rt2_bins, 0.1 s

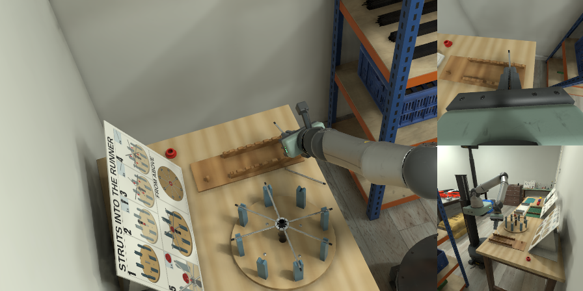R 471 -329 98, 18 -74 -64, -97 -23 0, 3. Base. Camera 782 581 1313, -8 -61 -79, -96 27 -11

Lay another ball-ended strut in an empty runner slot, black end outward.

0 133 135 131 128 128 142 254 128 128 128
